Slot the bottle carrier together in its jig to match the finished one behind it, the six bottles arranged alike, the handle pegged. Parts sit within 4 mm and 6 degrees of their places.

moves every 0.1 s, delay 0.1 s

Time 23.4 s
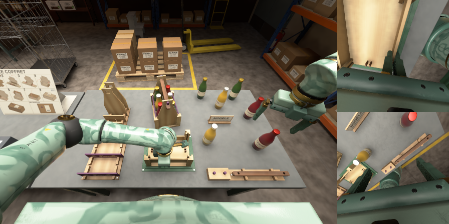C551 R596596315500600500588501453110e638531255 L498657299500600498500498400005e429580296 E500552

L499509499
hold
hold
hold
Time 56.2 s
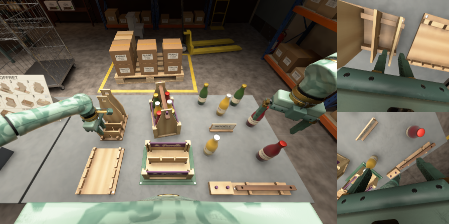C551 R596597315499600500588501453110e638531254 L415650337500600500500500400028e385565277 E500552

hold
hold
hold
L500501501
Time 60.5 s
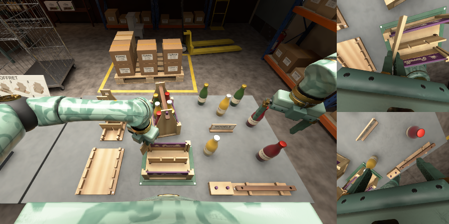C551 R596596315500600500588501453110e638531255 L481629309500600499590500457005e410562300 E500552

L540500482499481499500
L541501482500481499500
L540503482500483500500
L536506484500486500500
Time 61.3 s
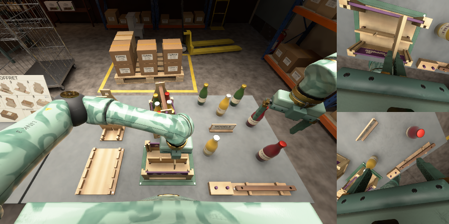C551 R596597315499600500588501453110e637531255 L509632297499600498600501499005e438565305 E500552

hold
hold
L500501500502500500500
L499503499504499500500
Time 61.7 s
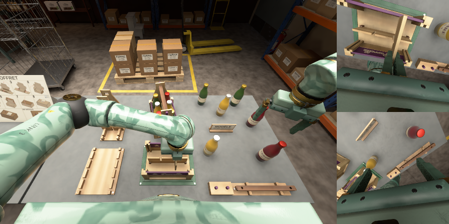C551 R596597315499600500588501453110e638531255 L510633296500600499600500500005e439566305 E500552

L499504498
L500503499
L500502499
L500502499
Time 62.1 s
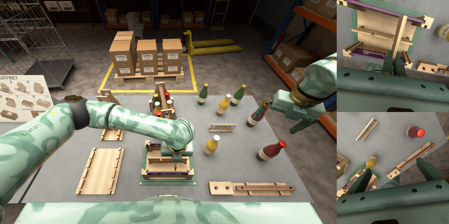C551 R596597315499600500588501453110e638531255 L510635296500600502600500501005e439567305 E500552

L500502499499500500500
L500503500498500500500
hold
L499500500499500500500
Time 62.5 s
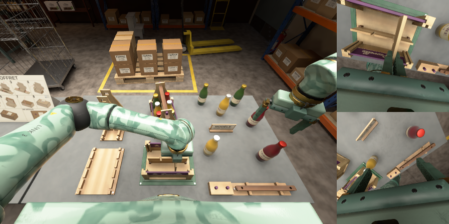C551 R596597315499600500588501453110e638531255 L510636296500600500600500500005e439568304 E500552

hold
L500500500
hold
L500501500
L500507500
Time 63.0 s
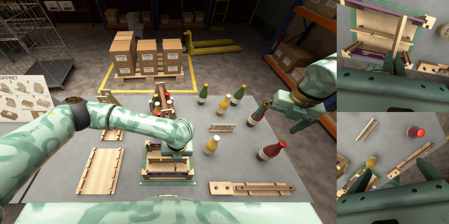C551 R596597315499600500588501453110e638531255 L510636296500600499600500500005e439568304 E500552

L500515500
L500524500
L500530500
L500532499
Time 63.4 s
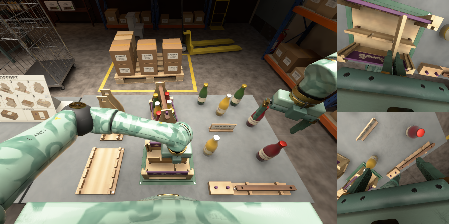C551 R596597315499600500588501453110e638531255 L510644296499600499600501500005e439572302 E500552

L499530499
L499523500
L500517500
L500508500
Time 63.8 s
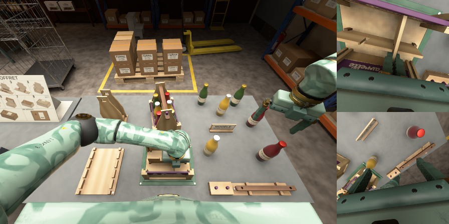C551 R596597315500600500588501453110e638531255 L510656296500600499600500500005e440579298 E500552

hold
hold
hold
L499501500500500500515
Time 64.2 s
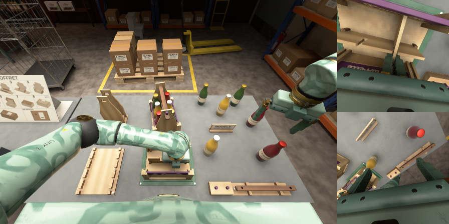C551 R596597315499600500588501453110e638531255 L510657296500600499600500500005e441580297 E500552

hold
hold
hold
hold
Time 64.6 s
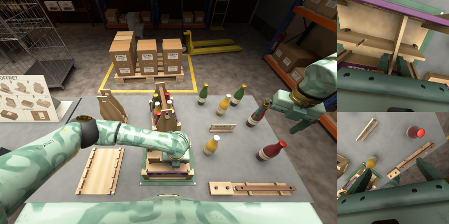C551 R596597315499600500588501453110e638531255 L510657296500600499600500500020e440581297 E500552

hold
L500490500500501500510
L497480500500502500500
L489471503500506500500
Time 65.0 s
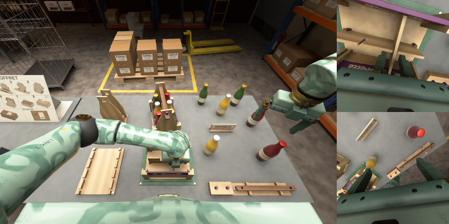C551 R596597315499600500588501453110e638531255 L510655296500600499600500499030e440580298 E500552

L480466505500509500500
L468466507499513500500
L458470510499516500500
L453476511500518500500
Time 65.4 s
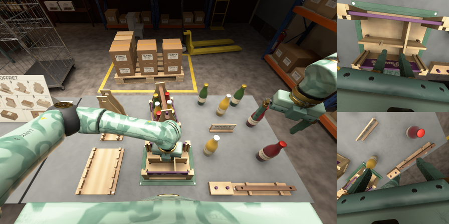C551 R596597315499600500588501453110e638531255 L499641299500600499599499484030e430571302 E500552

L450479512500518500500
L449483513499519500500
L450485514499519500500
L450486515499519500500
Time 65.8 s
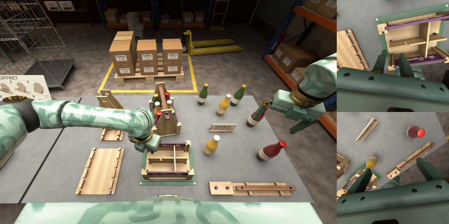C551 R596597315499600500588501453110e638531255 L478633304501600499591498458030e410563299 E500552

L452486516500519500500e461487478
L453487517500519500500e465489477
L454488518499519500500
L455487521499519501500
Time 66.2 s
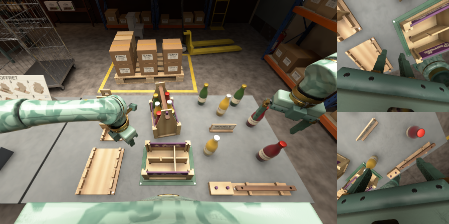C551 R596596315499600500588501453110e638531255 L458627311502600498576497435030e392556290 E500552

L456487524500519501500
L458486527500519500500
L460486529500519500500
L463485533500519500500
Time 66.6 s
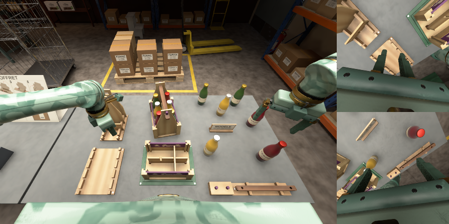C551 R596596315499600500588501453110e638531255 L440621322502600496555496416030e383551282 E500552

L466483538500519500500
L472483541500519501500
L476483545500519501500
L481484548500518500500
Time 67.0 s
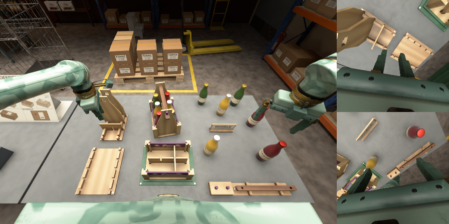C551 R596596315500600500588501453110e638531255 L428615336502600495532495406030e383548282 E500552

L484485549500517500500
L489489546500515501500
L494495540501512501500
L498502528501508501500
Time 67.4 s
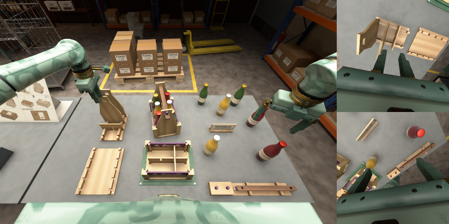C551 R596596315500600500588501453110e638531255 L421610356501600494508494401030e393548293 E500552

L499507516501504501500
L500507507
hold
hold
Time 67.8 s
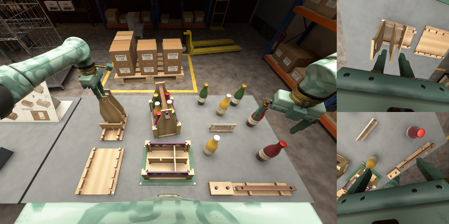C551 R596596315500600500588501453110e638531255 L420611365501600494500494400030e401549298 E500552

L500500500
hold
hold
L500507499
L500515499
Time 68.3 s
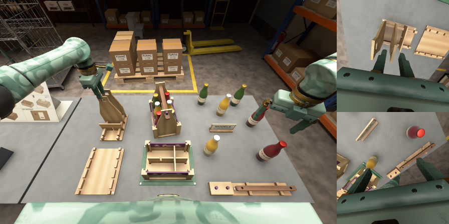C551 R596596315500600500588501453110e638531255 L420612365500600494501494400030e401549298 E500552

L500517499
L500514499501500500500
L501508499
L500502499
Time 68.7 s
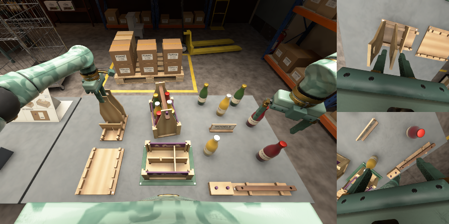C551 R596596315499600500588501453110e638531255 L420619364500600495501495400030e402552298 E500552

hold
L500500499500500500470
hold
hold
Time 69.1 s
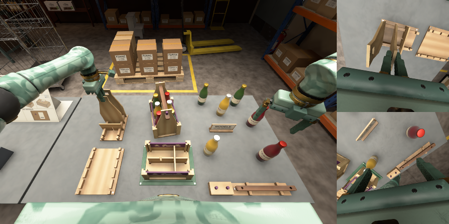C551 R596596315499600500588501453110e638531255 L420619364500600495500495400005e401553298 E500552

hold
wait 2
L500491500
L500480500
L501467499
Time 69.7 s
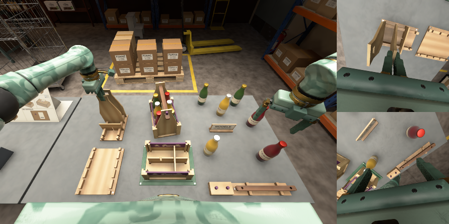C551 R596596315500600500588501453110e638531255 L420616364500600495500495400005e401552298 E500552

L502460496500499500500
L507454491500497500500
L514455485500495500500
L523462477500491500500e487475493
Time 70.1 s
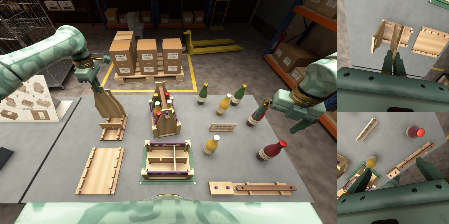C551 R596596315499600500588501453110e638531255 L421602363500600496502496400006e398545297 E500552

L531472469499487500500
L537482464499483499500
L540490463500482499500
L541496464500481500500
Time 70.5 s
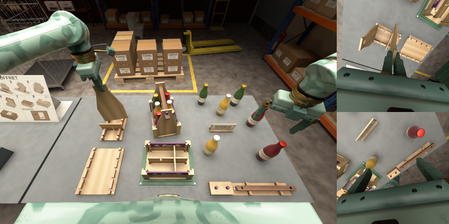C551 R596596315499600500588501453110e638531255 L433590351500600496520496402006e392537294 E500552

L542499465499480500500
L542499468499480499500
L541500470500481499500
L541500471500481500500
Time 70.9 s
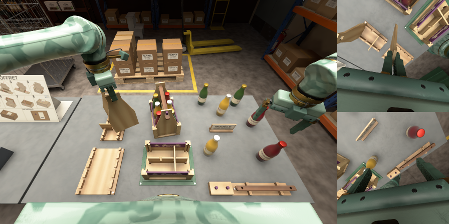C551 R596596315500600500588501453110e638531255 L453588336501600497550497413005e393532294 E500552

L542499472500481500500
L543499473500480499500
L542500474500480499500
L542500476500481500500
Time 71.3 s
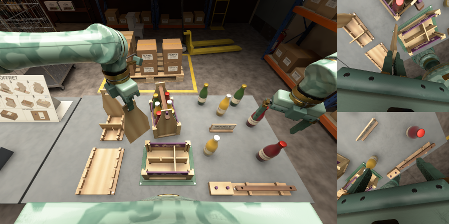C551 R596596315500600500588501453110e638531255 L470589324501600498573498431005e400528299 E500552

L543499477500481500500
L545499478500481500500
L546499478500481500500
L547499479500481500500
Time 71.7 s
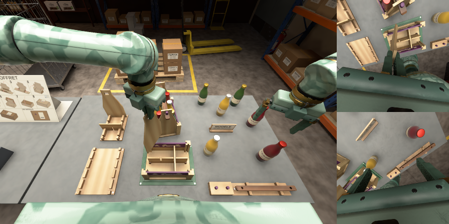C551 R596596315500600500588500453110e638531255 L486589316500600499587499451005e415522305 E500552

L548499480500481499500
L550500481500481499500e550491505
L551501482500482500500e552494502
L549502484500484500500e550496499
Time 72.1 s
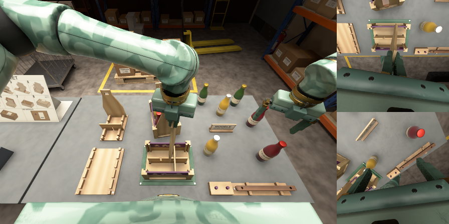C551 R596596315500600500588500453110e638531255 L509589306500600499598500481005e436516309 E500552

L543504487501486500500
L531506491501490499500
L519508495500495499500
L508505498500498499500
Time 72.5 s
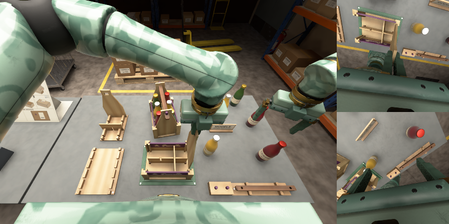C551 R596597315499600500588501453110e637531255 L525591302499600500600501499005e455515307 E500552

hold
hold
hold
L500500499501500501500
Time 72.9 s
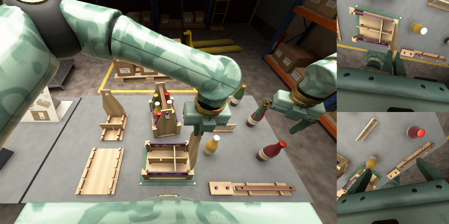C551 R596597315500600500588501453110e638531255 L526592301500600500600500500005e457516307 E500552

L499501498501499501500
L499502497502499501500
L499502497
L500502497
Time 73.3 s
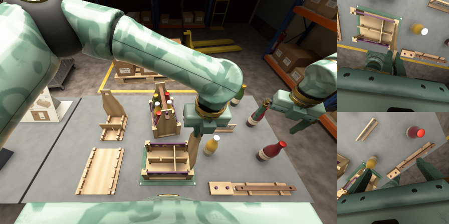C551 R596597315499600500588501453110e638531255 L526593301498600502600502501005e458516307 E500552

L500502498
L500502499
L500502500
L500503502498500500500
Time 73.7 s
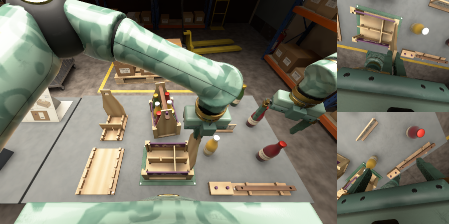C551 R596597315499600500588501453110e638531255 L526594300498600502600502501005e458516307 E500552

L499503503
L499502503498500500500
hold
L500500500500500500500
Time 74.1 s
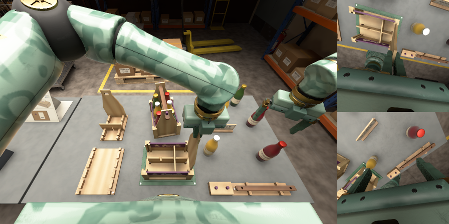C551 R596597315499600500588501453110e638531255 L526595301498600499600502500005e458518307 E500552

hold
hold
L500507500
L500516501
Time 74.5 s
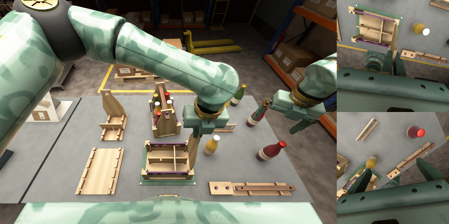C551 R596597315499600500588501453110e638531255 L526596301498600500600502500005e458518308 E500552

L500526500
L500531500
L499533500
L499531500
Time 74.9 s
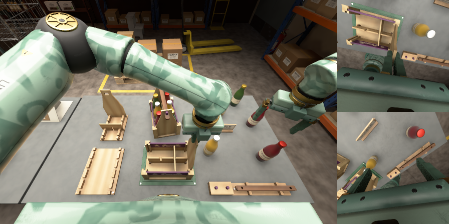C551 R596597315499600500588501453110e638531255 L526606301498600499600502500006e460525308 E500552

L500525500
L500518499
L500509499
hold
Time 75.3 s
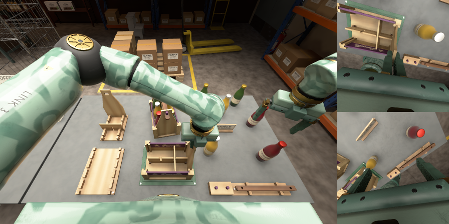C551 R596597315499600500588501453110e638531255 L526617301498600499600502500005e461532309 E500552

hold
L499501500500500500515
hold
L499501499
hold
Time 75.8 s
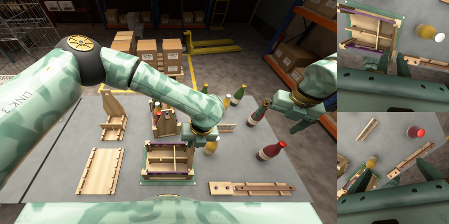C551 R596597315499600500588501453110e638531255 L526617302498600499600502500020e461533309 E500552

hold
hold
L499491500500500500508
L496482499500499500500
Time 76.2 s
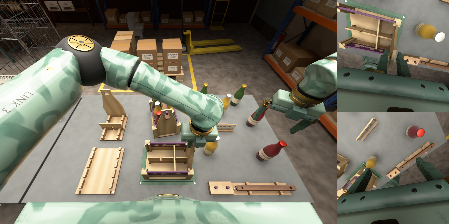C551 R596597315499600500588501453110e638531255 L526617301498600499600502500020e461533309 E500552

L488477498500497500500
L479478496500494500500e477484503
L466487497500490500500e468486504
L456498498500486500500
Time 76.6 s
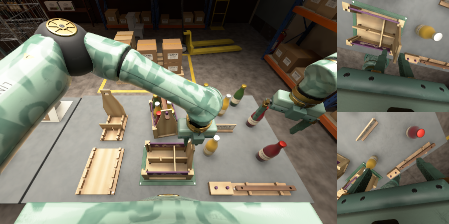C551 R596597315499600500588501453110e637531255 L521609301499600500600502505028e455526310 E500552

L450508500499482500500
L449515503499481500500
L450518508500481500500
L452519512500480500500
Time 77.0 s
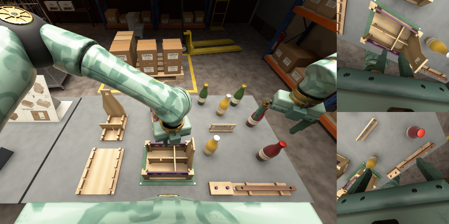C551 R596596315499600500588501453110e638531255 L502611301499600499596501528028e438523310 E500552

L455518516500480500500
L458517519500481501500
L460516523500481501500
L462515525500481500500
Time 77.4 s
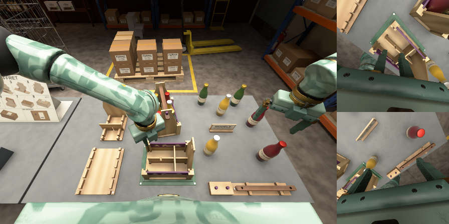C551 R596596315499600500588501453110e638531255 L485618306500600499586501552028e421526308 E500552

L463514527500480500500
L464514527500481500500
L464515528500481500500
L465515529501481500500
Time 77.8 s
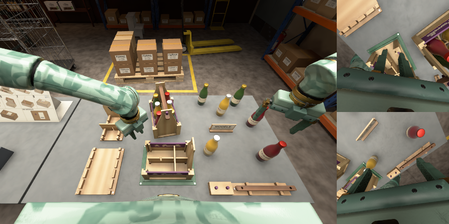C551 R596596315499600500588501453110e638531255 L469625317500600498567501574028e409530304 E500552

L465515530501481500500
L463516530501480500500
L462517530501480500500
L461519528501481501500
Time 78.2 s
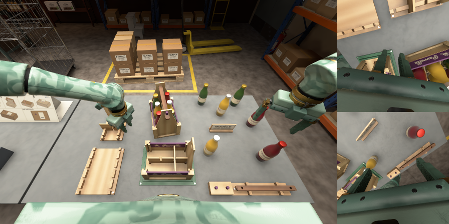C551 R596596315499600500588501453110e638531255 L452633331501600499540501592028e402535300 E500552

L459522528500481500500
L459523527501482500500
L461524523501485500500
L468523518501488500500
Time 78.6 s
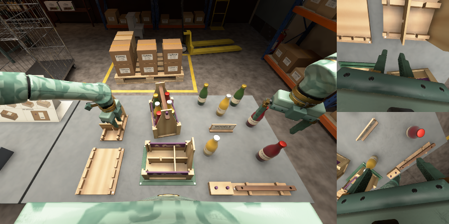C551 R596596315499600500588501453110e638531255 L435642343500600499513501599028e399542298 E500552

L477520512501492500500
L487516507501496500500
L495509503
hold
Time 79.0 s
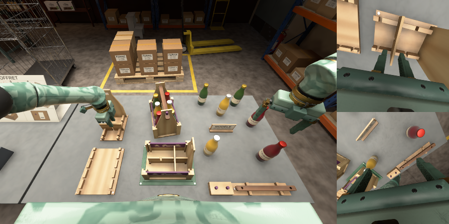C551 R596596315500600500588501453110e638531255 L424650349501600499501501600028e400550298 E500552

hold
hold
hold
hold
L500507500500499501500
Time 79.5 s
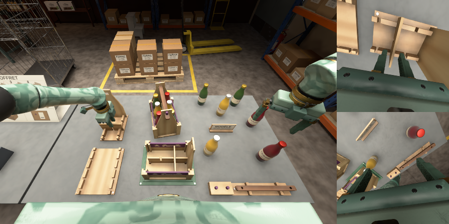C551 R596596315500600500588501453110e638531255 L424652349501600500500500600028e400551298 E500552

L500515500
L501517500
L501514500499500500500
L500508500
